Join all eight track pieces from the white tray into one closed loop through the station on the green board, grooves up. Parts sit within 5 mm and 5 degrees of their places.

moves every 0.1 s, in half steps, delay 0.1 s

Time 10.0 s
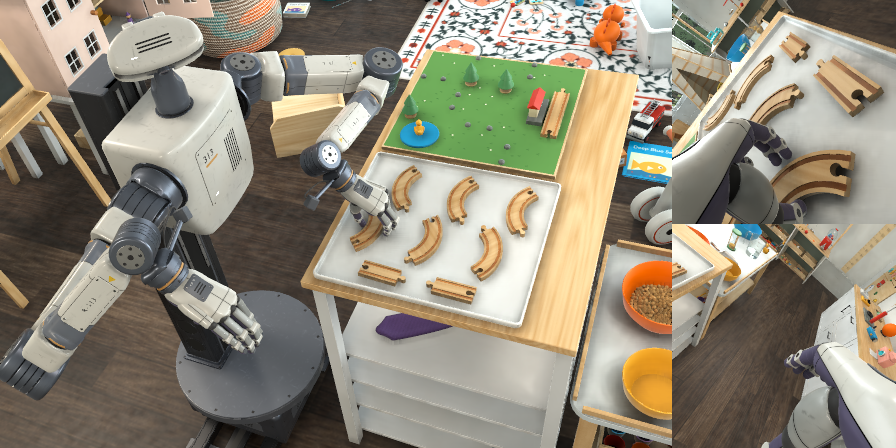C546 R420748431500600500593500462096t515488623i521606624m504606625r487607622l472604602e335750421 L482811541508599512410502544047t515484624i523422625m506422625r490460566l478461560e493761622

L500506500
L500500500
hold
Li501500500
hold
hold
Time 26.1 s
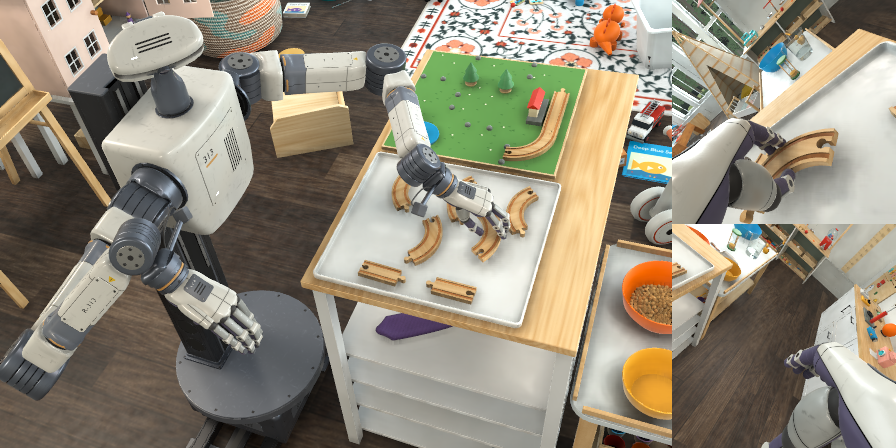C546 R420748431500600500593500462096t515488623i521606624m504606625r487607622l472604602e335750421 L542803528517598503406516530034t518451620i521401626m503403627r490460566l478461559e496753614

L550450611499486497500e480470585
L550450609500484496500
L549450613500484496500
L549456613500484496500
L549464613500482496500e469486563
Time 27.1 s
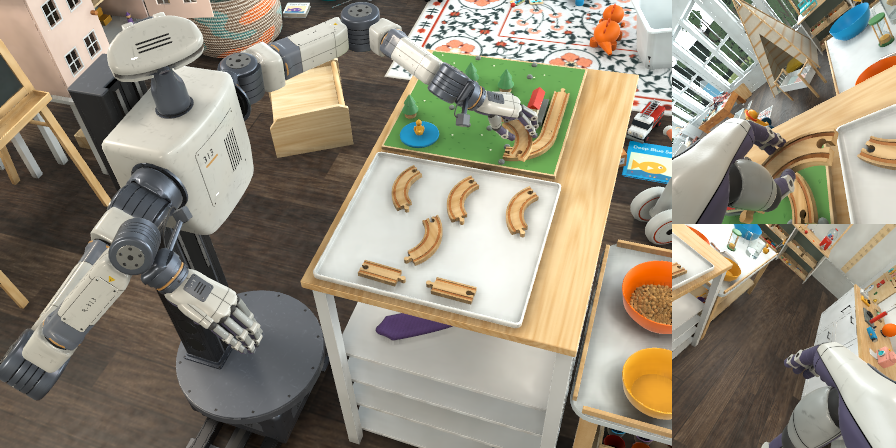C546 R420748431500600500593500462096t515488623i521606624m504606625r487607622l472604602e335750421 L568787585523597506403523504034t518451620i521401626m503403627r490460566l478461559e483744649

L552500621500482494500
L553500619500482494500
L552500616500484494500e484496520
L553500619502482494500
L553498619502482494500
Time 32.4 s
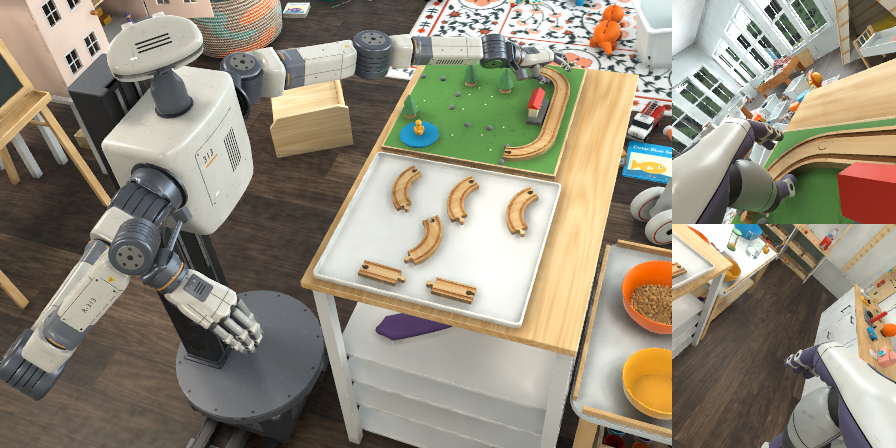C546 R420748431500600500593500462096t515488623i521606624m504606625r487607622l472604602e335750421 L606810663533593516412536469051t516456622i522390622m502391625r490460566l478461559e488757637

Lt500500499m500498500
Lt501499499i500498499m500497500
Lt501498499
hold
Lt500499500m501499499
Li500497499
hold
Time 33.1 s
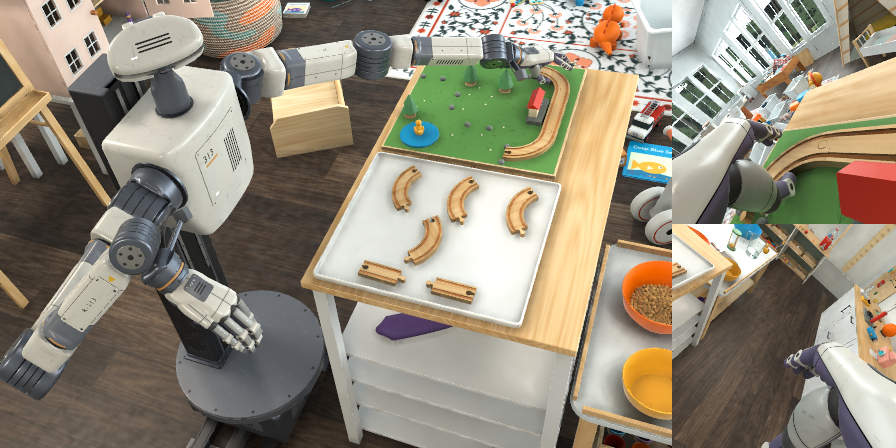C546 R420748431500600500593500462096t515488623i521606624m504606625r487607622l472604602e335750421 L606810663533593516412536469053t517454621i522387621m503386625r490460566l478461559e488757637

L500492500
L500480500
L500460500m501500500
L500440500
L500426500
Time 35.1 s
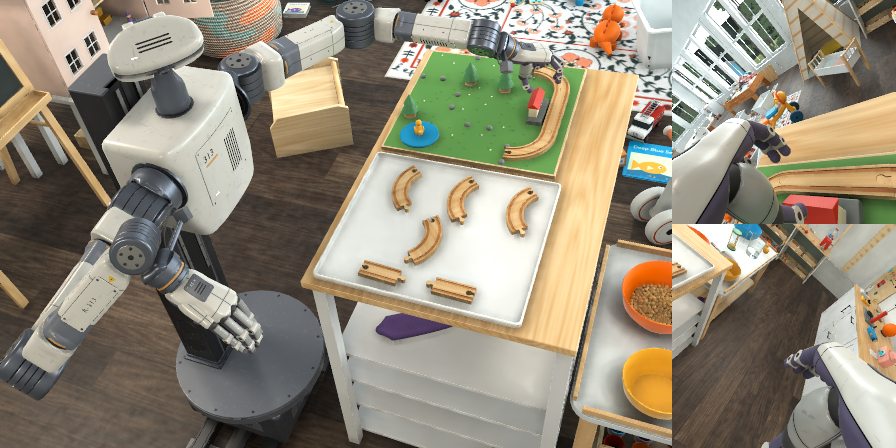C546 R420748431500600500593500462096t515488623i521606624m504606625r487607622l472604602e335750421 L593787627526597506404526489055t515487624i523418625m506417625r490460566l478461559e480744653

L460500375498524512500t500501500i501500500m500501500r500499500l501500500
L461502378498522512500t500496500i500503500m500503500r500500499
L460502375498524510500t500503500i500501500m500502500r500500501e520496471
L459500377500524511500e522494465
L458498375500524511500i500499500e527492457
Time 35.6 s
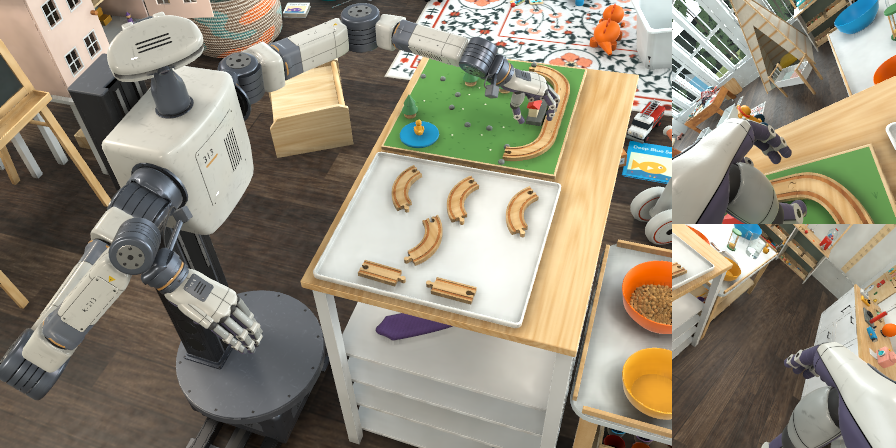C546 R420748431500600500593500462096t515488623i521606624m504606625r487607622l472604602e335750421 L582788595517599500402517509050t515485624i524420625m506419625r490460566l479461559e484744648

L458500375499522513500e531494448
L458504375500522511500r500500499e530496445
L462518381502524511500
L465540390502524511500
L472560410501520509500
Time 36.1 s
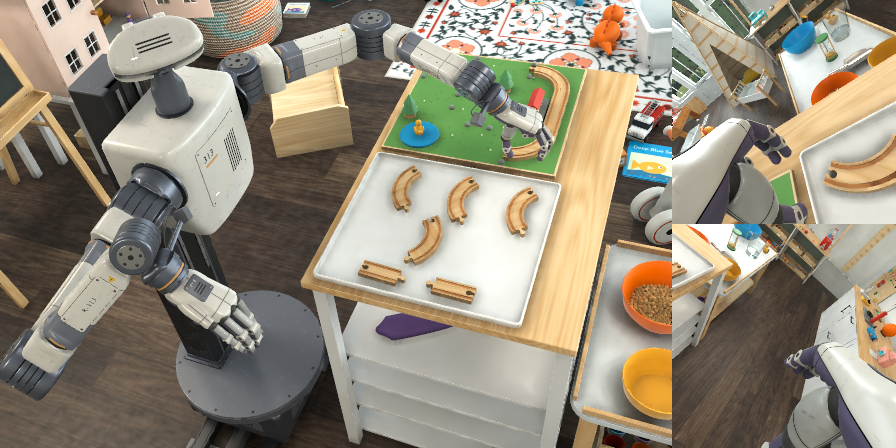C546 R420748431500600500593500462096t515488623i521606624m504606625r487607622l472604602e335750421 L571789564507600499404507529053t515487624i524419625m506419625r490460566l479461559e491744635

L478574429502518507500
L485572456502512505500
L489562472500508504500
L495536490
L500512496
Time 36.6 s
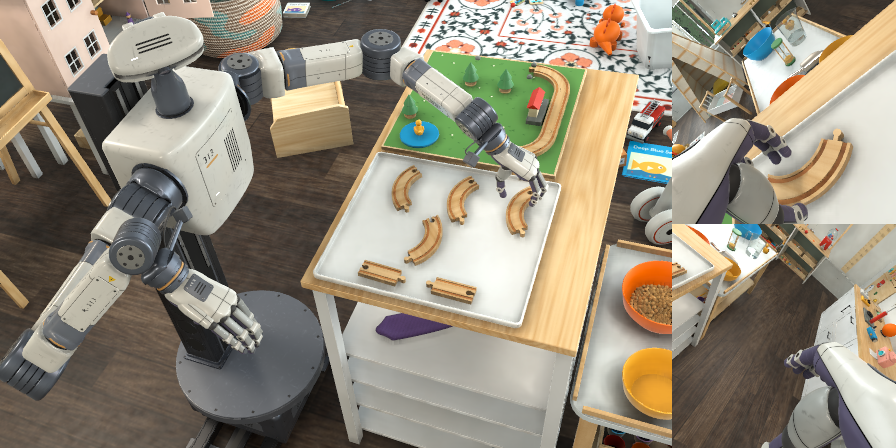C546 R420748431500600500593500462096t515488623i521606624m504606625r487607622l472604602e335750421 L566805548501600500409500541053t515487624i524419625m506419625r490460566l479461559e494751625

L500500500
hold
hold
L500502500t500497500i500501500m500501500
L497504501t501491500i500504500m500504500r500500499l500500499
L497508503501500498500t500497500i500502500m500501500r499500500l499500500e498496506
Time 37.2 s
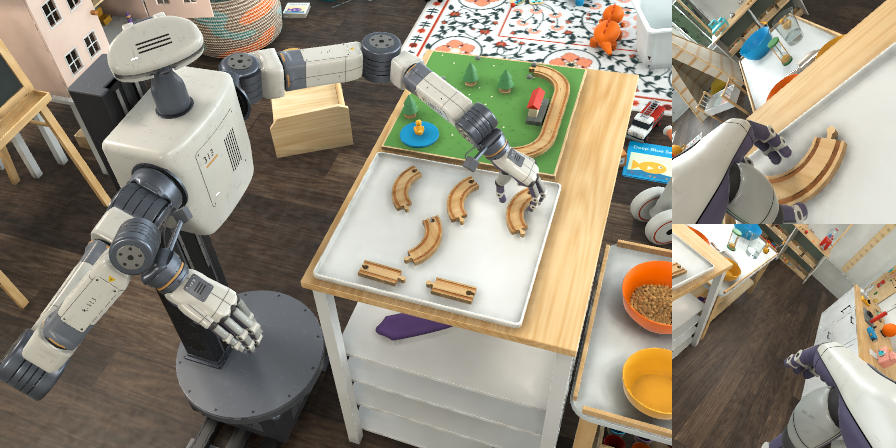C546 R420748431500600500593500462096t515488623i521606624m504606625r487607622l472604602e335750421 L566807547500600500409500542051t515486624i524420625m506420625r490460566l479461559e494752625

L497510503t500491499i500505500m500505499r500500498l500500499
L500510500t500502500i500501500m500501500r500500501l500500501
L500512500t500503500r500500501
L500514500
L500514500i500499500
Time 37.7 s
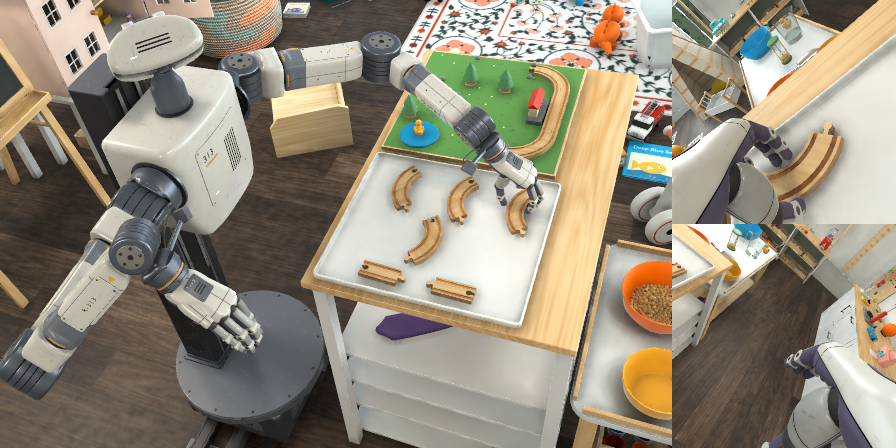C546 R420748431500600500593500462096t515488623i521606624m504606625r487607622l472604602e335750421 L565809548501600500409501542045t515483624i524423625m506423625r490460566l478461560e494752625

hold
hold
hold
Lt500495500i500505500m500505500
hold
L500502500t500495500i500505500m500505500
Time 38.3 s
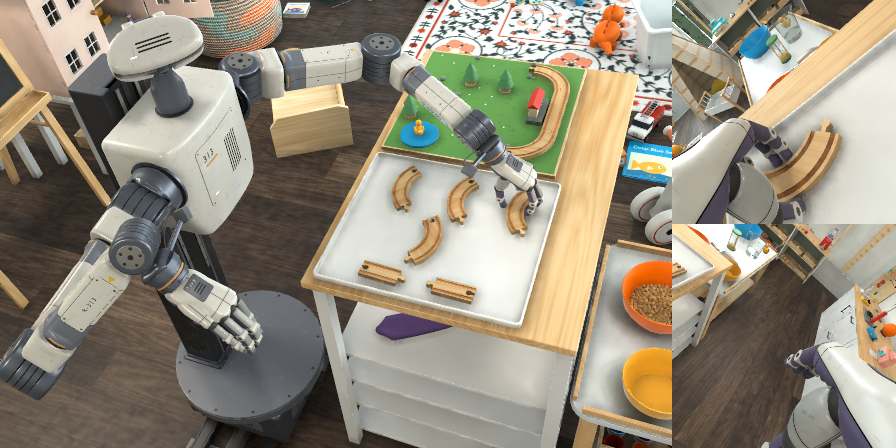C546 R420748431500600500593500462096t515488623i521606624m504606625r487607622l472604602e335750421 L565811548501600500409501542041t515481624i524425625m506425625r490460566l478461560e494753625

Lt500501500i500502500m501500500
Lt500495499m500502499r500500499l500500499
Lt501487498i499505499m500505499r500500497l501500497
Lt501482496i499508498m499508497
L500500500m499508498r500500497l501499497
L499488504t501483497i499509499m500509498r500500497l501499497
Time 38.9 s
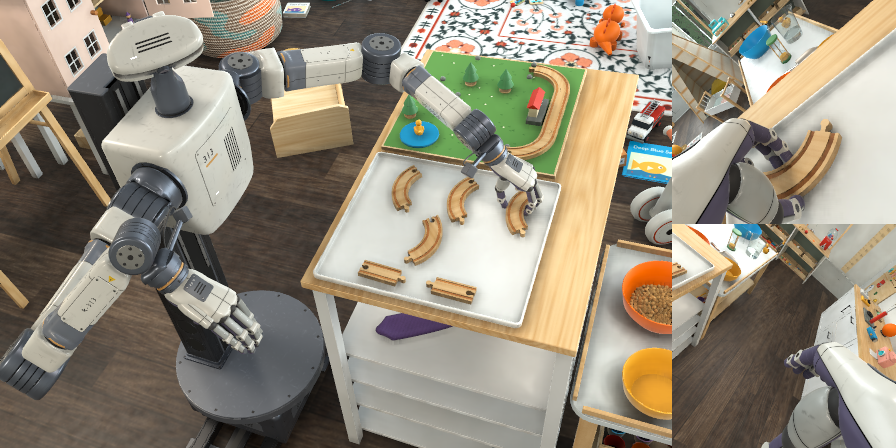C546 R420748431500600500593500462096t515488623i521606624m504606625r487607622l472604602e335750421 L565811548501600500409501542037t515479624i523427625m506427625r490460564l479461557e494753625

L497458514500498500500r500500497
L496428528498492499500i499509498r500500497l500500498
L490406548498480499500
L485406567500468500500t501483496r500499497l500500498e484452552
L482420587502460501500
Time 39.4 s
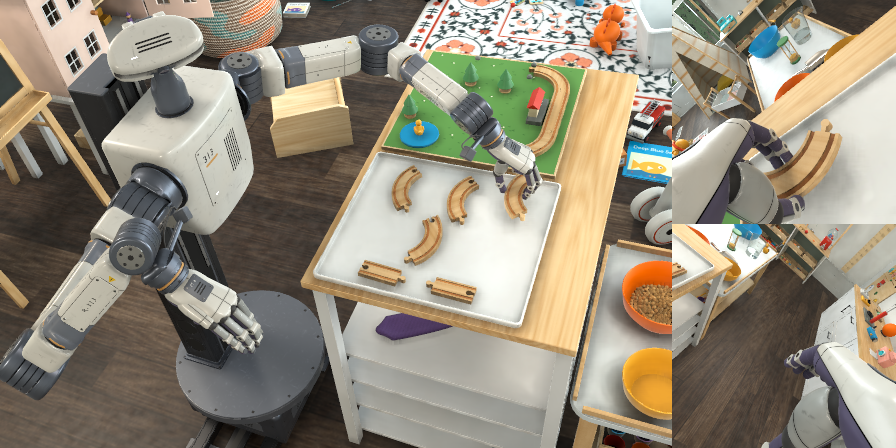C546 R420748431500600500593500462096t515488623i521606624m504606625r487607622l472604602e335750421 L564799553502600499407502536036t515479625i523428625m507428625r490460560l479460554e492748630

L478450603501458503500
L475476617499456502500r500499499l500499499
L474492623500456500500
L474500623502456501500
L474504625502456501500r499499499l500499499
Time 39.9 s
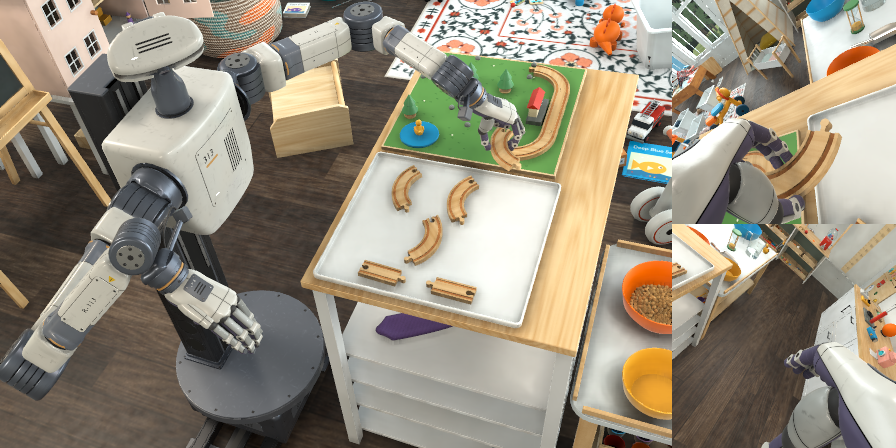C546 R420748431500600500593500462096t515488623i521606624m504606625r487607622l472604602e335750421 L558787579502600500400502500036t515479624i523428625m507428625r490459557l478459552e484742647

L473510620499458502500
L476528607499460502500e457498550
L484556575502468501500
L490574543502478501500
L495574519
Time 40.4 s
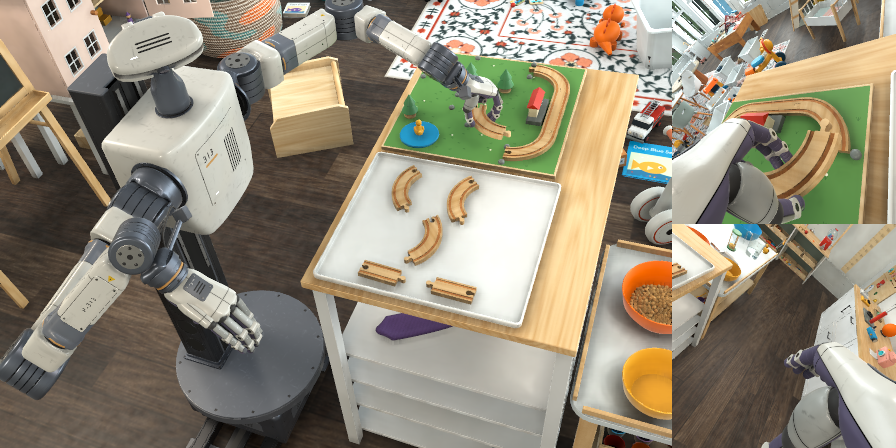C546 R420748431500600500593500462096t515488623i521606624m504606625r487607622l472604602e335750421 L553793607501600500406501465036t515479624i523428625m507428625r490458556l478458551e474743661

L498556510
L499528504
L500508500
hold
hold
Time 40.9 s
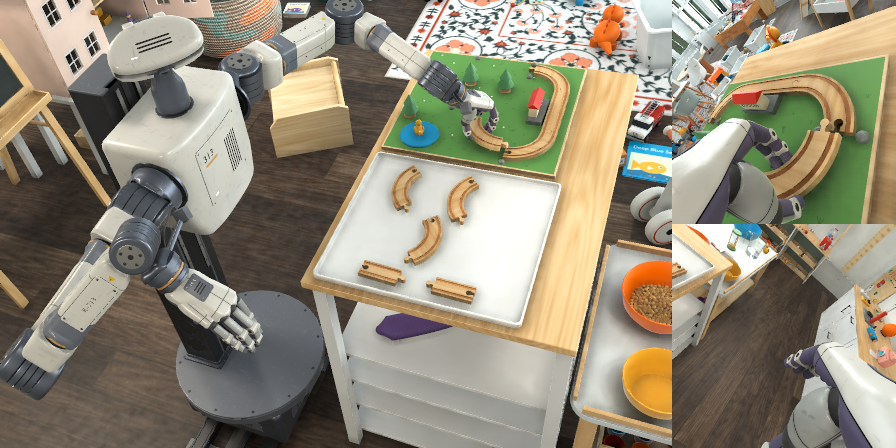C546 R420748431500600500593500462096t515488623i521606624m504606625r487607622l472604602e335750421 L552804610501600501408501461036t515479624i523428625m507428625r490458556l478458551e473746662

hold
hold
L501500496
L504502491502500501500
L504502489
L504502489503502503500
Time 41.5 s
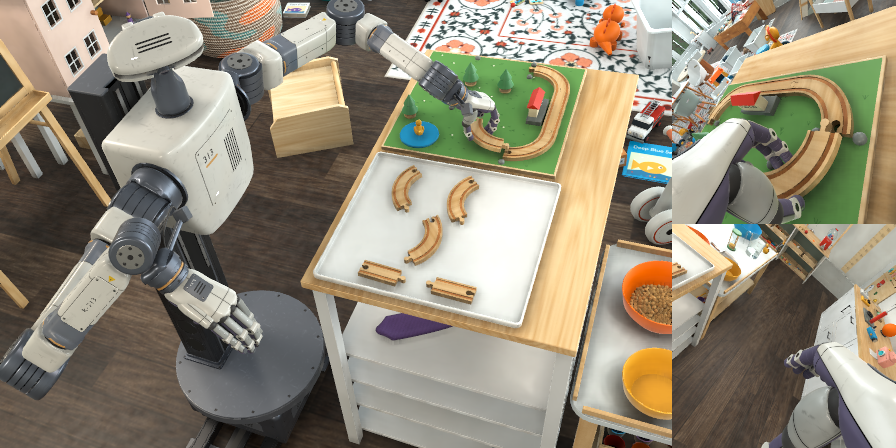C546 R420748431500600500593500462096t515488623i521606624m504606625r487607622l472604602e335750421 L552805608500600501408501462036t515479624i523428625m507428625r490458556l478458551e474746661

L505502491
L504502495
L503504499
L500506500
L500506500
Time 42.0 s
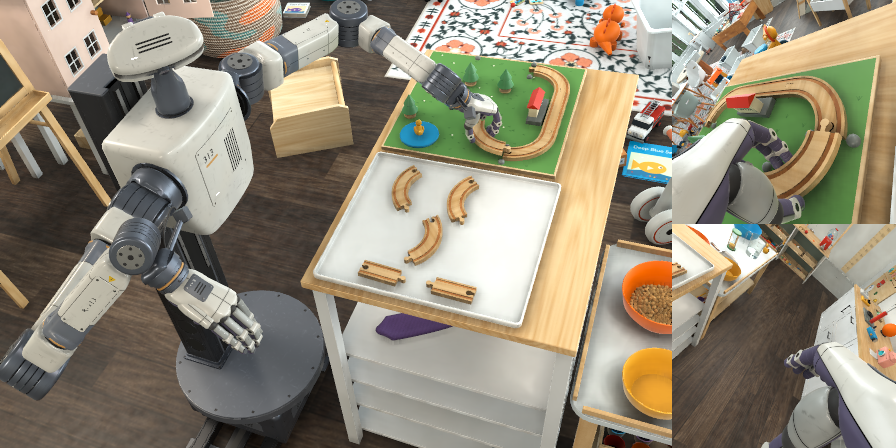C546 R420748431500600500593500462096t515488623i521606624m504606625r487607622l472604602e335750421 L553805607499600502407500462036t515479624i523428625m507428625r490458556l478458551e475746659

L502504501
L503504499
hold
L500506500
L500508500
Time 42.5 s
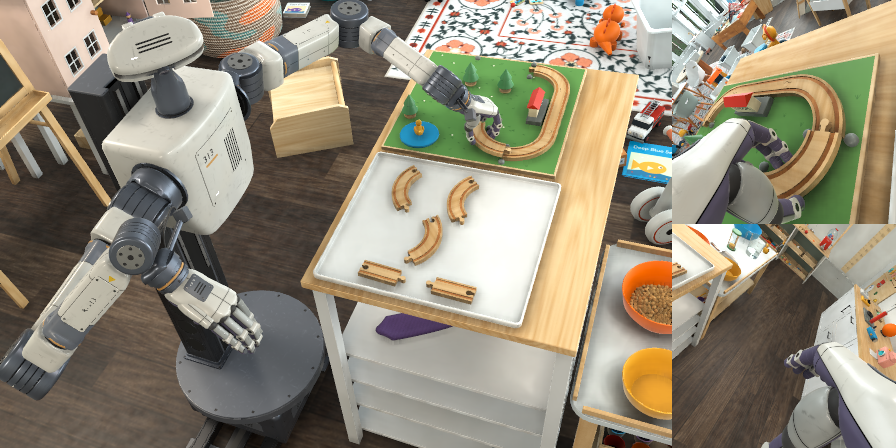C546 R420748431500600500593500462096t515488623i521606624m504606625r487607622l472604602e335750421 L553807607499600502407500462036t515479624i523428625m507428625r490458556l478458551e476747659

L499510502
L500510500
L501510503500502500500
L500506500
Li500508499r500499499
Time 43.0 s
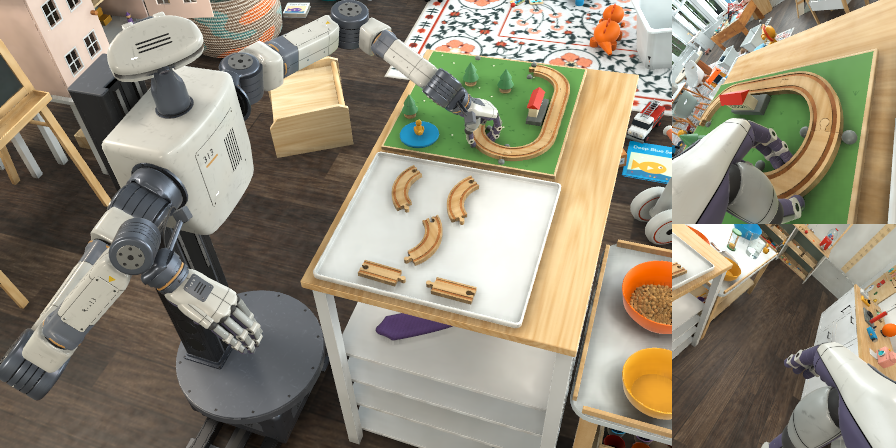C546 R420748431500600500593500462096t515488623i521606624m504606625r487607622l472604602e335750421 L554809607499600502407500463036t515479624i523428625m507428625r490458556l478458551e476747659

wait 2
Lt500488497i500506499m499506498
L500498500t500496500i500502500m500502500
L500496500t500501500i500499500m500499500
L500488500t500503500i500496500m500497500
L499462497t500505500i500495500m500495500r500500501
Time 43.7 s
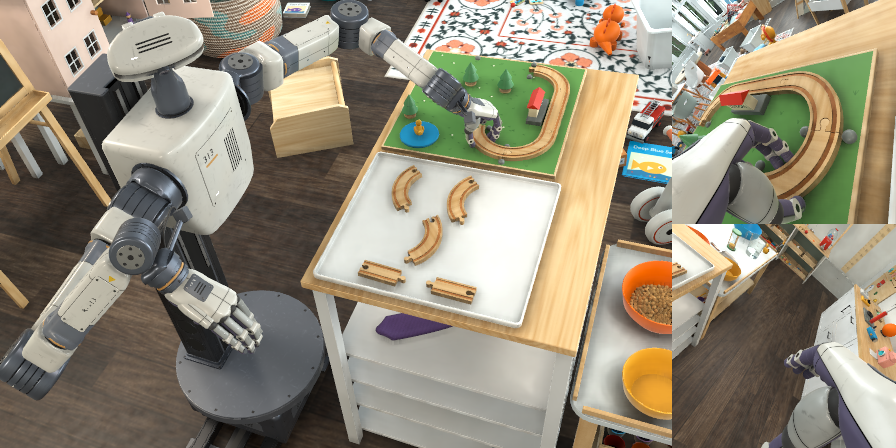C546 R420748431500600500593500462096t515488623i521606624m504606625r487607622l472604602e335750421 L553809607499600502407500463038t515480625i524427626m507427626r490457556l478458551e476747659

L495432490t500508500i500492500m500492500r500501502l500501501
L488406474500508500500t500505500i500495500m500494500r500502506l501502505e502470501
L479400455500518500500m500497500r500501504l500501504e502468501
L463424424500526500500r500501506l501501506e511478489
L448466395500532500500r500501505e519494479
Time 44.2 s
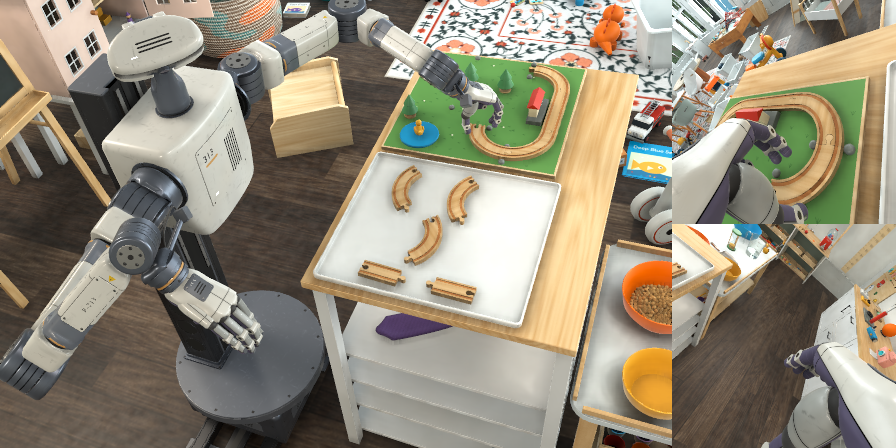C546 R420748431500600500593500462096t515488623i521606624m504606625r487607622l472604602e335750421 L551791602500600502405500468054t515487625i524419626m507419626r490459560l478460555e476742659

L441494379498536499500l501501503e527498468
L440504376498536499500r500500502e532498461
L441510379498536499500l500500501
L443518380499536502500
L444530382499536502500
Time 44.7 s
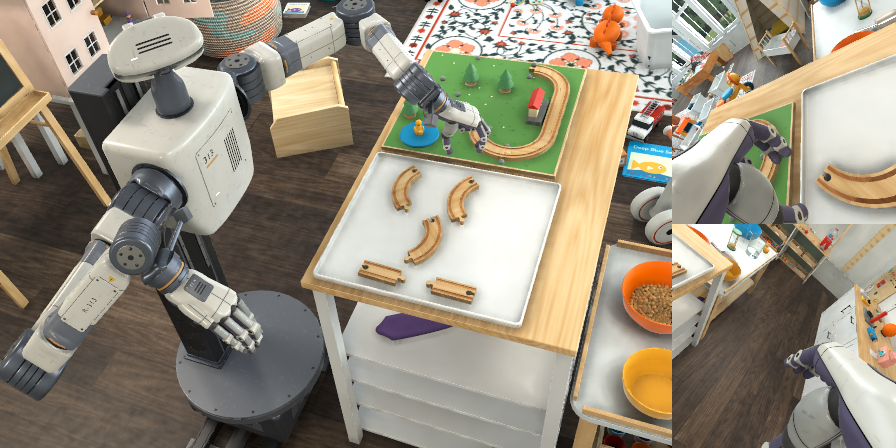C546 R420748431500600500593500462096t515488623i521606624m504606625r487607622l472604602e335750421 L537788574501600502400501498054t515488625i524419626m507419626r490460566l479461559e482742651

L442538382497536501500
L444542384498534499500e534518434
L444542384498534499500e533518425
L447538392498532499500e529518425
L455538406497526501500e522524431
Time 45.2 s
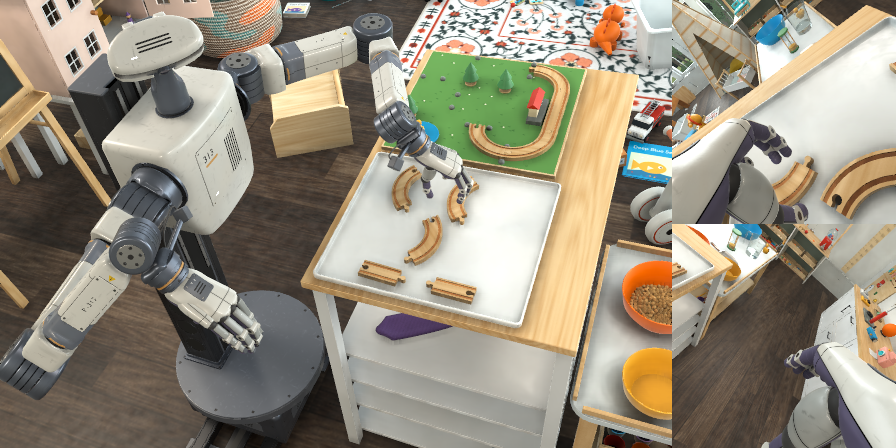C546 R420748431500600500593500462096t515488623i521606624m504606625r487607622l472604602e335750421 L523797544501600501404501528054t515488625i524419626m507419626r490460566l478461559e491746634

L467540430497516501500e515524444
L477542455500508500500e509522459
L487530478500504500500
hold
hold
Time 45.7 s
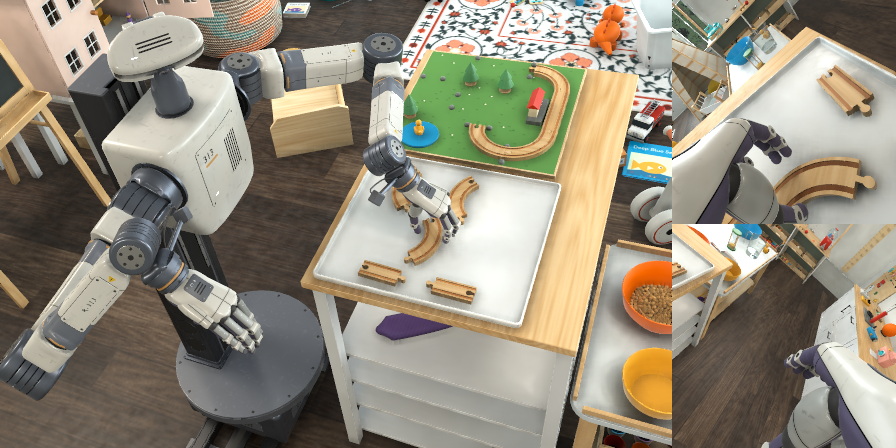C546 R420748431500600500593500462096t515488623i521606624m504606625r487607622l472604602e335750421 L514806528501600500409501541054t515488625i524419626m507419626r490460566l478461559e495751622

hold
hold
Lm500501500
L500504500t500494499i499503499m500503499
L500510500t500496500i500503500m500503500
L500514500t500494500i500503500m500503500r500500499
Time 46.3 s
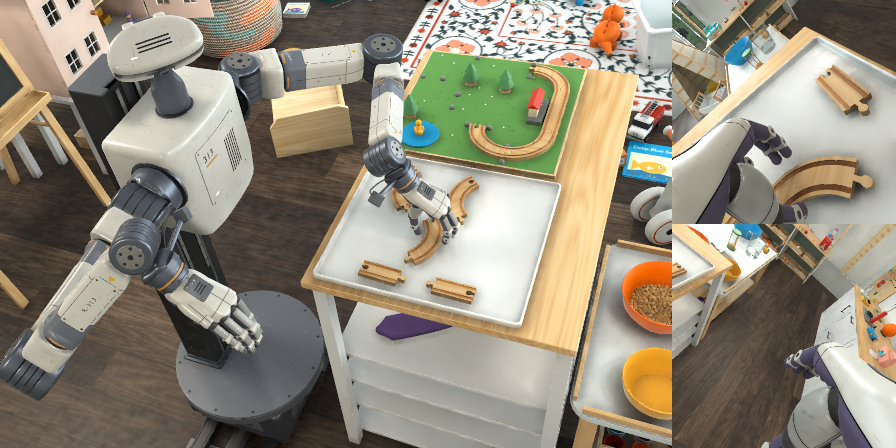C546 R420748431500600500593500462096t515488623i521606624m504606625r487607622l472604602e335750421 L515807528501600500409501541049t515485624i524421625m507421625r490460566l478461559e495751622

L500514500t500501500i500500501m499500500r500500501
L501512503t500501500i500501500m499500500
L499512502
L499510502
L500508500m501500500r500500499
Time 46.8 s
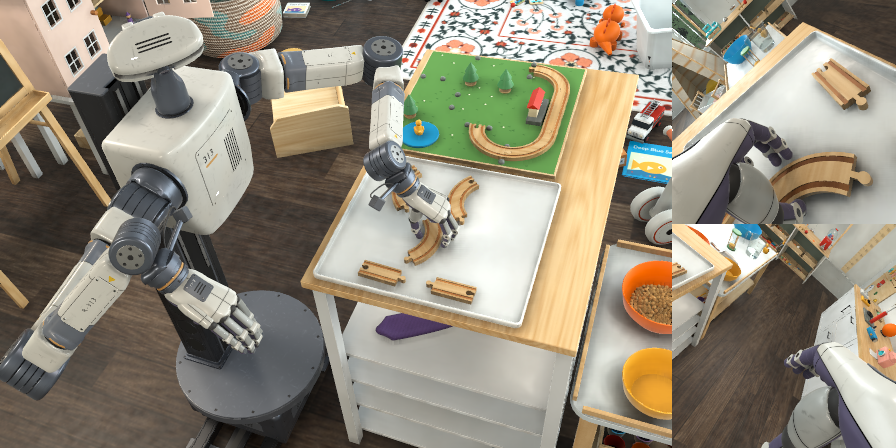C546 R420748431500600500593500462096t515488623i521606624m504606625r487607622l472604602e335750421 L514810528501600500409501541046t515484624i524423626m506422625r490460567l478461560e494753622

Li500499500
hold
hold
Lt500495500i500505500m500505500
hold
Li500505500m500505500
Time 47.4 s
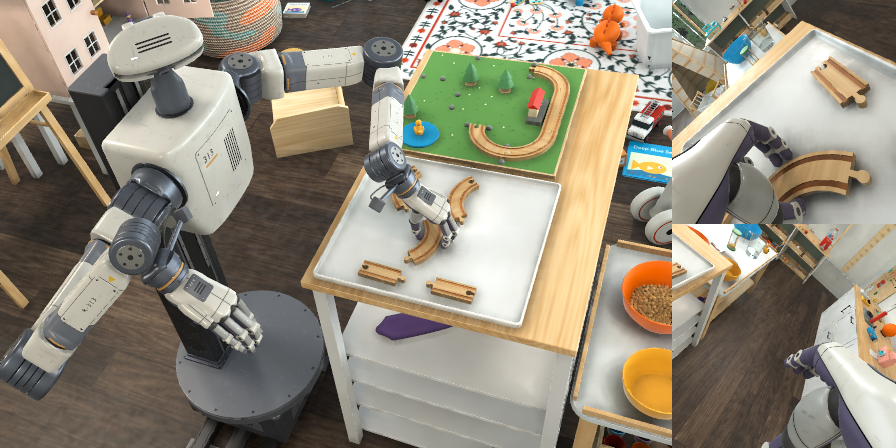C546 R420748431500600500593500462096t515488623i521606624m504606625r487607622l472604602e335750421 L515811528501600500409501541042t515482624i524425625m507425625r490460566l478461560e494754622

Lt500496500i500505500m500505500
Lt500501500i500505500m500505500
Lt500498500i500502500m500501500
Lt501490498i499503499m499503499r500500499l500500499
Lt501482496i499505498m499505497r500500497l501500497
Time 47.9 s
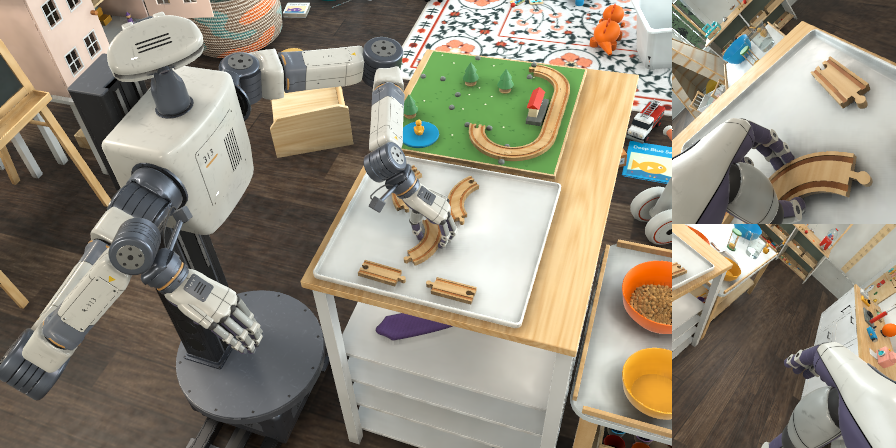C546 R420748431500600500593500462096t515488623i521606624m504606625r487607622l472604602e335750421 L515811528501600500409501541037t515481625i524429626m507429626r490460566l478461559e494754622

L504486512498500499500t501482496i499508498m500507497
L511460534t501483496i499510498m500509497r500500497l501499497
L524442565500496500500r500500497
L534442596500490500500l500500498e473462582
L539446616500482500500i499509498m500508498r500500497l500500498e462462599
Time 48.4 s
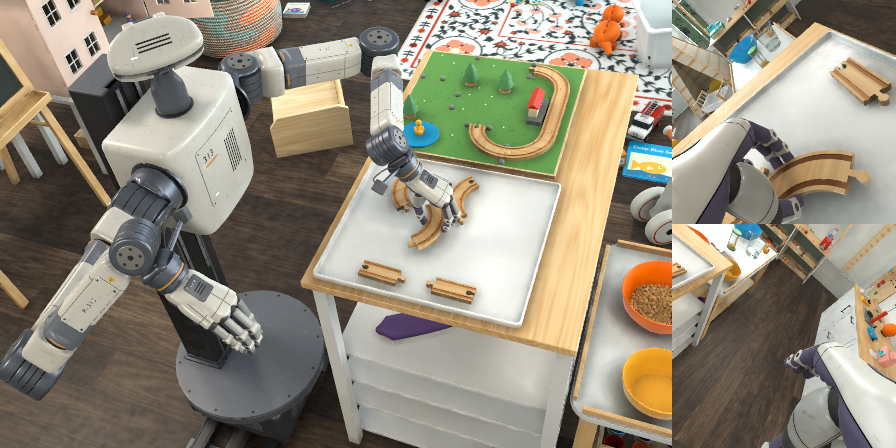C546 R420748431500600500593500462096t515488623i521606624m504606625r487607622l472604602e335750421 L518803537501600499408501539034t515478624i524429625m506429625r490460561l479460555e493751629

L541450623500476500500e456470592
L543450623500472500500r500499497l500499498e451474588
L542452621502472501500
L543458623502472501500
L544470626499472502500r500499499l500499498
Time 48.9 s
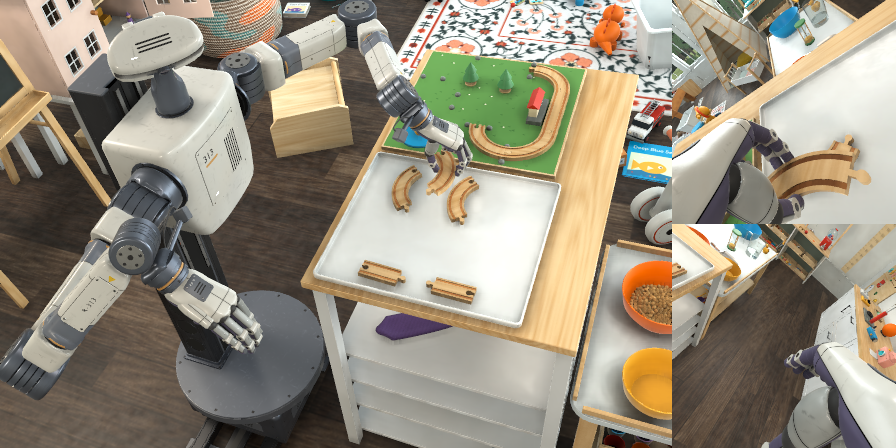C546 R420748431500600500593500462096t515488623i521606624m504606625r487607622l472604602e335750421 L528790567501600500402501519034t515478624i524429625m507429625r490459558l478459552e482743651

L545482629500472500500
L545494629502472501500
L547498629502472501500r500499499
L546500631500472500500
L544500630500472500500
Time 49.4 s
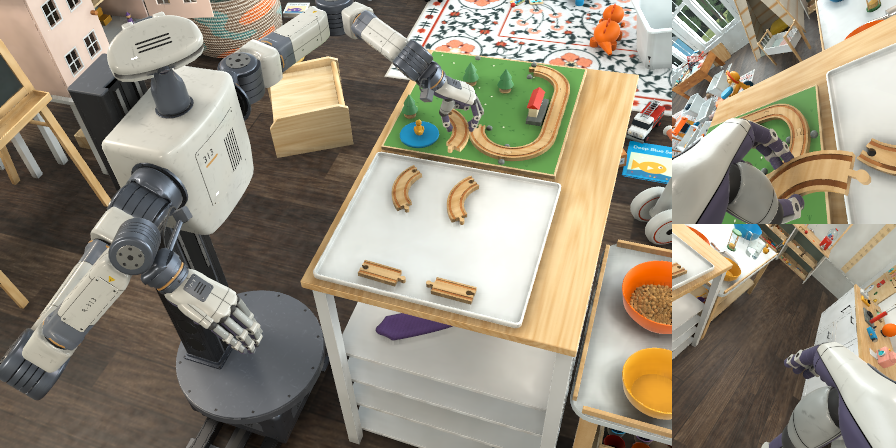C546 R420748431500600500593500462096t515488623i521606624m504606625r487607622l472604602e335750421 L540787600500600500400500495034t515478624i524429625m507429625r490458556l478458551e468742666

L546500631500470500500
L546502631500472500500
L544506630500472500500
L538526609501474498500
L529560582503478499500
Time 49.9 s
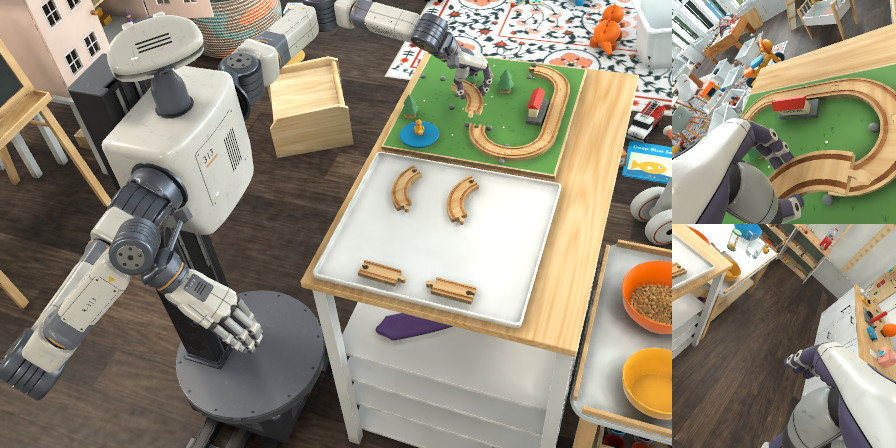C546 R420748431500600500593500462096t515488623i521606624m504606625r487607622l472604602e335750421 L551788633500600499405500470034t515478624i524429625m507429625r490458556l478458551e459742673

L516580547503486499500e504504500
L509578523e507502498
L503556508
L501526503500500500500
L500506500
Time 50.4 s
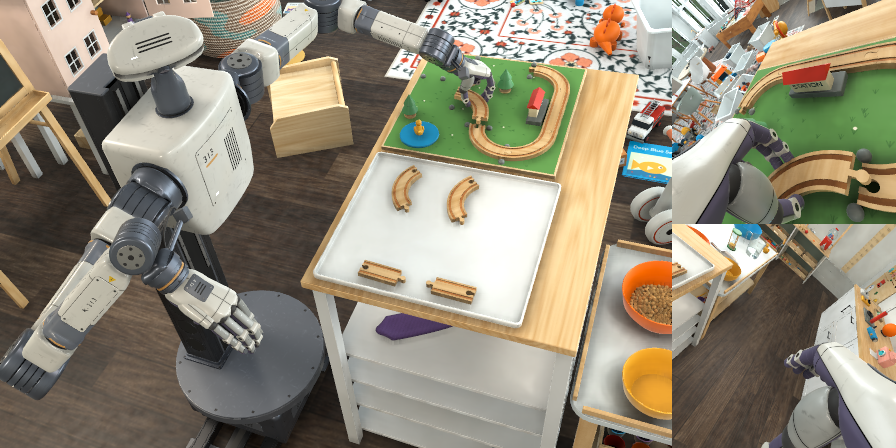C546 R420748431500600500593500462096t515488623i521606624m504606625r487607622l472604602e335750421 L555804642501600500407501462034t515478624i524429625m507429625r490458556l478458551e459743673

hold
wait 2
L498500499500498500500
L493502497
L488502498498496499500
L490502498
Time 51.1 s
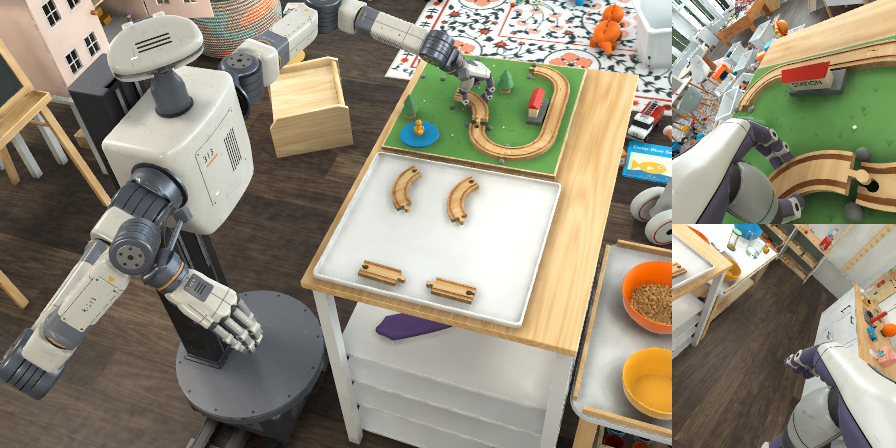C546 R420748431500600500593500462096t515488623i521606624m504606625r487607622l472604602e335750421 L554805642501600500408501461034t515478624i524429625m507429625r490458556l478458551e459743673

L496502499
L501504498
L501506498
L501506498
L499504497
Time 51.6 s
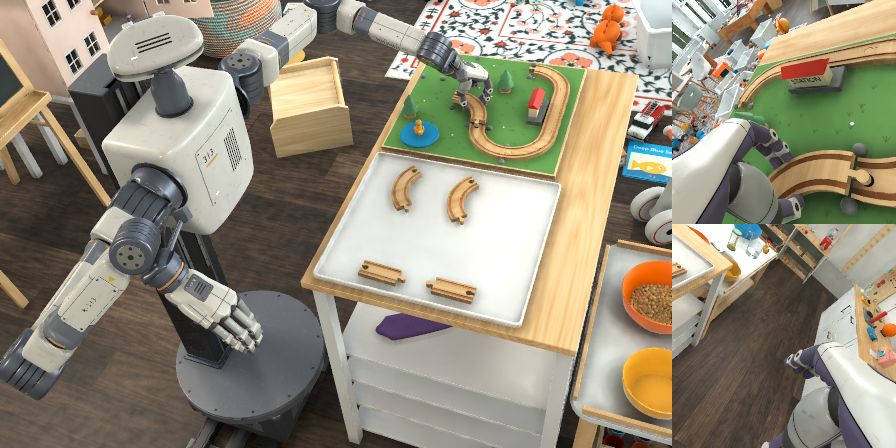C546 R420748431500600500593500462096t515488623i521606624m504606625r487607622l472604602e335750421 L553806641501600499408500460034t515478624i524429625m507429625r490458556l478458551e458743673

L498504499
L498504499
L502506501
L504508500500502500500
L502512501
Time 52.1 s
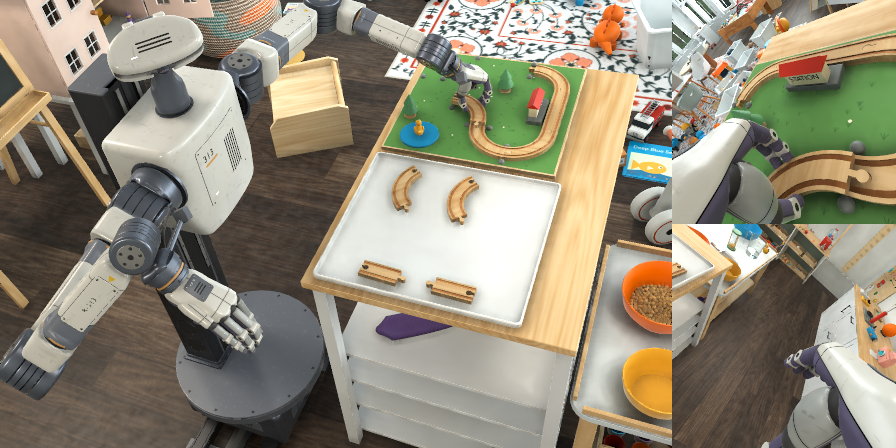C546 R420748431500600500593500462096t515488623i521606624m504606625r487607622l472604602e335750421 L553807641501600499408500460034t515478624i524429625m507429625r490458556l478458551e459743673

L500512500500502500500
L500508500
L500504500
hold
hold
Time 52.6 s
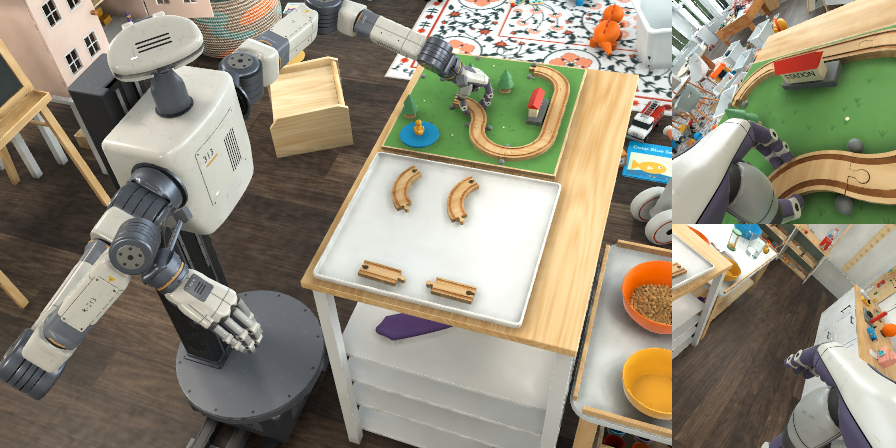C546 R420748431500600500593500462096t515488623i521606624m504606625r487607622l472604602e335750421 L553809641501600499408500461034t515478624i524429625m507429625r490458556l478458551e459744673

Lt501490499i499505499m500505499
L500498500t500499500i500501500m500501500
L500496500t500502500i500498500m500498500
L500488500t500504500i500496500m500496500
L497466497t500508500i500491500m500491500r500501502l500501501
L494440493i500492500r500501504l500502504
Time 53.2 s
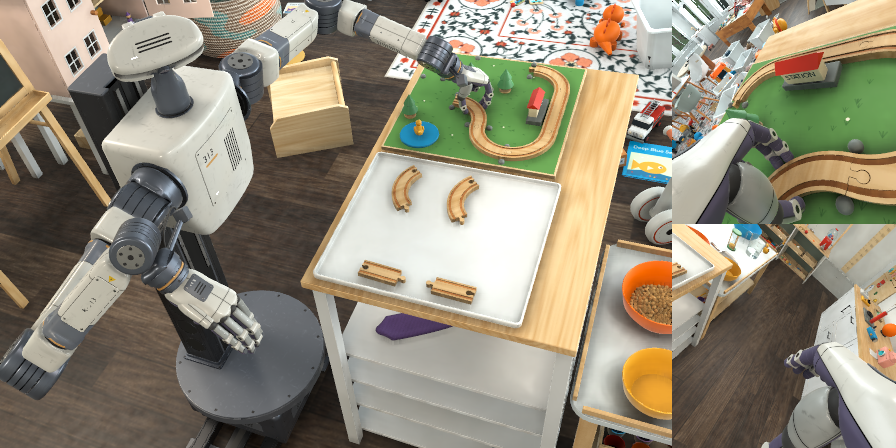C546 R420748431500600500593500462096t515488623i521606624m504606625r487607622l472604602e335750421 L553808641501600499408500461039t515481624i524427625m507427625r490458556l478458551e459743673

L487412484500506500500t500504500l501502506
L477400472500512500500r500501506
L458424448500518500500
L438458421502524501500r500501505l500500502
L425486405502528501500r500500502
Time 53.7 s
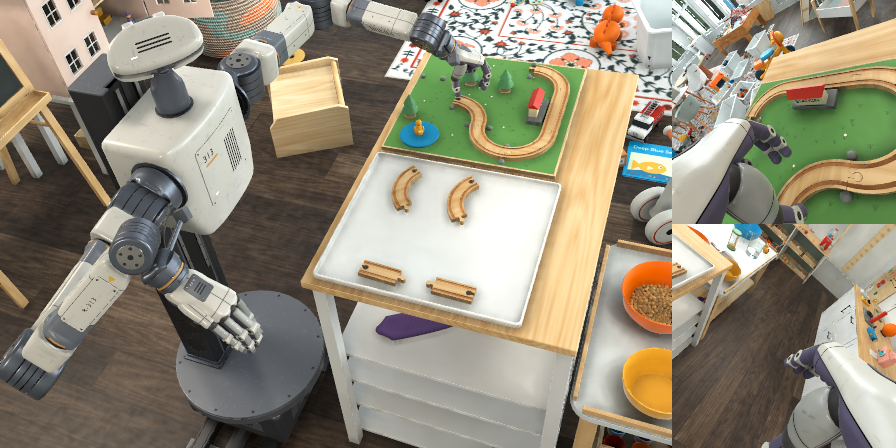C546 R420748431500600500593500462096t515488623i521606624m504606625r487607622l472604602e335750421 L548789635501600499405501468053t515487624i524419625m507419626r490460563l479461557e455741675

L424498402500528500500r500500502l500500502
L422502402499530502500
L422502402499530502500
L422500402499528502500
L424500402500528500500
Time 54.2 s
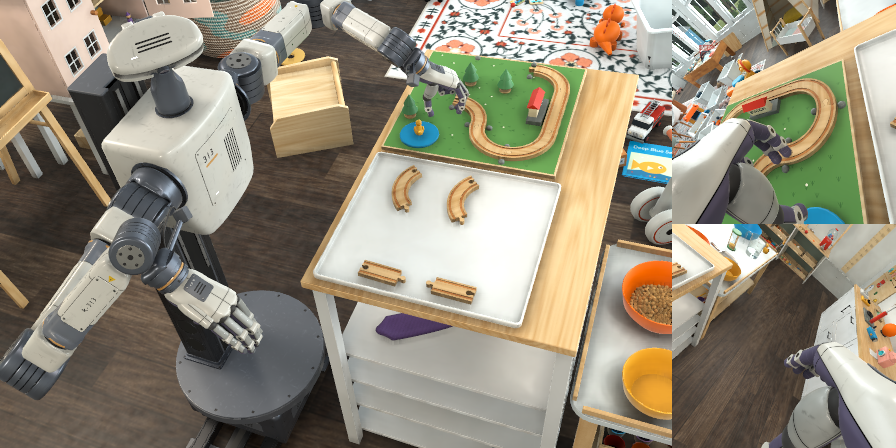C546 R420748431500600500593500462096t515488623i521606624m504606625r487607622l472604602e335750421 L529787611501600500400501492053t515487624i524419625m507419626r491460566l479461559e454741676

L423502400500528500500
Re500498500 L422506402499530502500e536498478
L428522408499528502500
L435544417500528500500
L447566432499524502500
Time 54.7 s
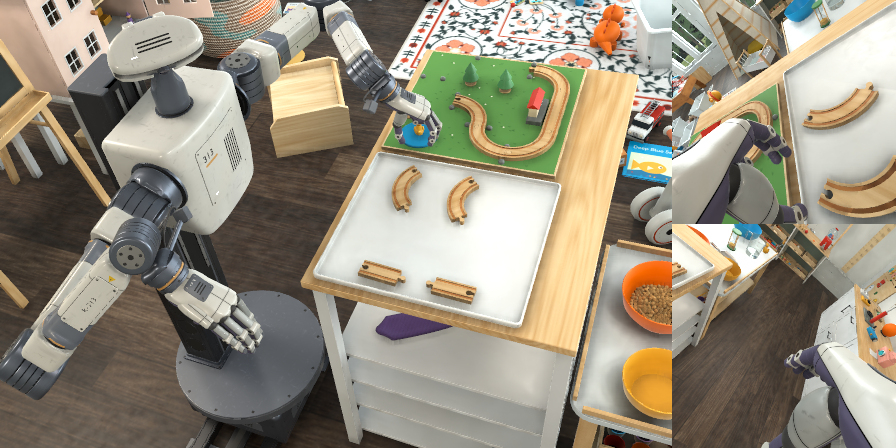C546 R420748431500600500593500462096t515488623i521606624m504606625r487607622l472604602e335750421 L510789587501600500401501517053t515487624i524419625m507419626r491460566l479461559e461741672

L460572448499522502500
L475568469500514500500
L484558481498508499500
L491534490
L497512497
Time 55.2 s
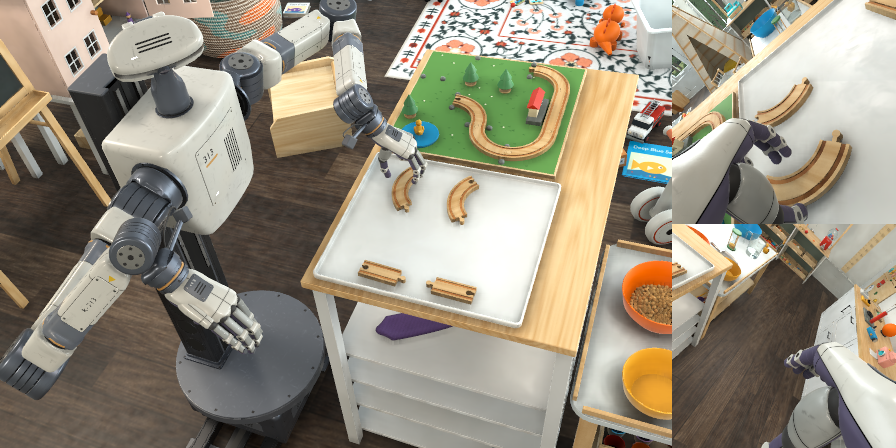C546 R420748431500600500593500462096t515488623i521606624m504606625r487607622l472604602e335750421 L500805575501600500405501532053t515487624i524419625m507419626r491460566l479461559e468747666

hold
hold
L501502503502502501500t500497500i500501500m500502500
L505504504t501491499i499504500m499504499r500500498l500500499
L506508502t500497500i500502500m500502500r499500500l500500501
L502510501t501491499i500505499m500505499r500500498l500500499
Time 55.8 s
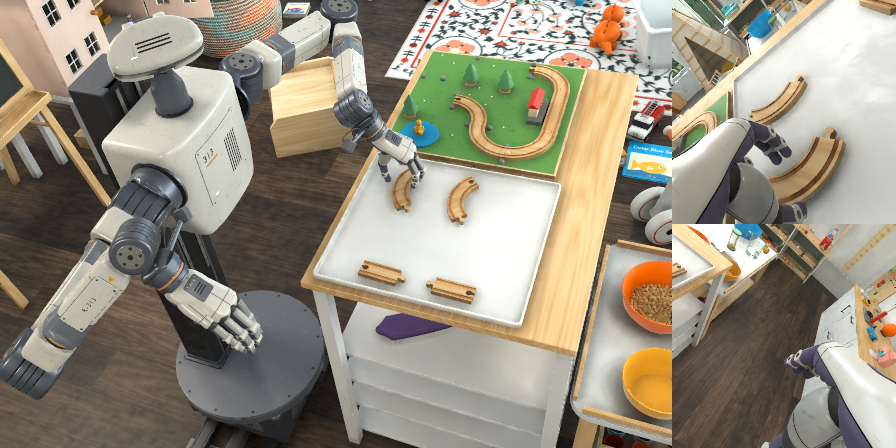C546 R420748431500600500593500462096t515488623i521606624m504606625r487607622l472604602e335750421 L500807575501600500406501533048t515484624i524420625m506421625r491460566l479461559e468747666

L500512500t500502500i500501500m500501500r500500501l500500501
L500512500m500499500
L500512500
L500512500
L500510500
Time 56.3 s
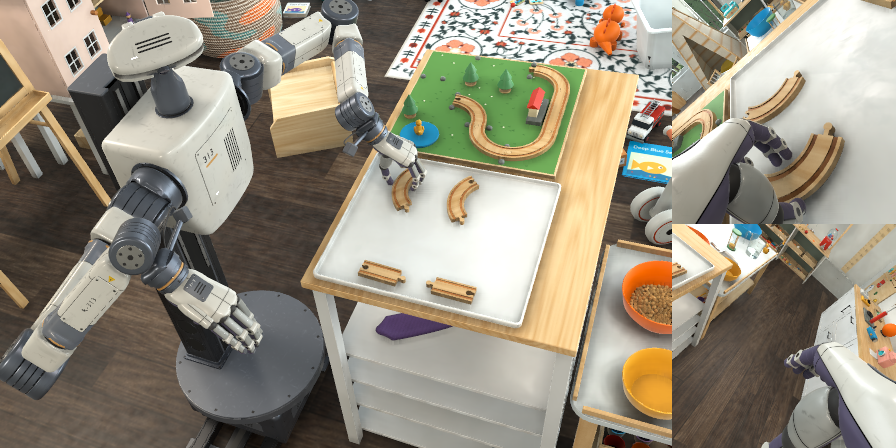C546 R420748431500600500593500462096t515488623i521606624m504606625r487607622l472604602e335750421 L500810575501600500406501533046t515483624i523423625m506422625r490460566l478461560e468748666

L500504500500502500500
hold
hold
L500500500
Lt500495500i500505500m500505500
hold
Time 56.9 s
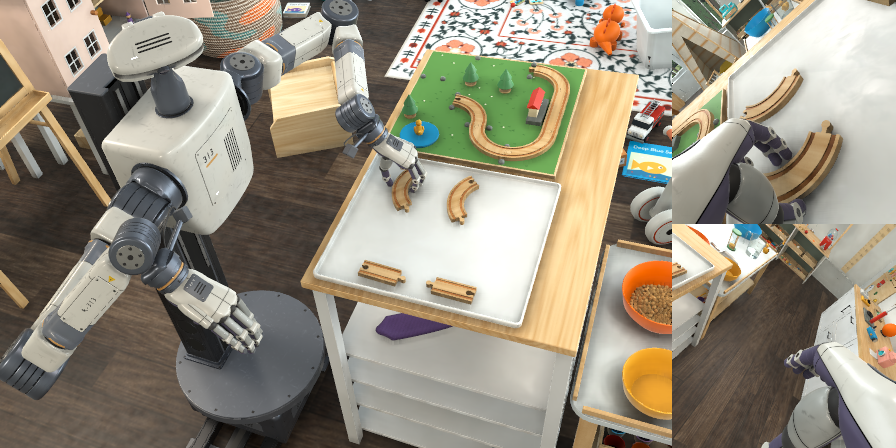C546 R420748431500600500593500462096t515488623i521606624m504606625r487607622l472604602e335750421 L500811575501600500406501534046t515483624i523423625m506422625r490460566l478461560e468749666

Li500505500m500505500
Lt500502500i500501500m500505500
Lt500496500i500502500m500501500r500500499
Lt501489498i500505499m500503499r500500497l501500498
Lt501482496i499508498m500505498
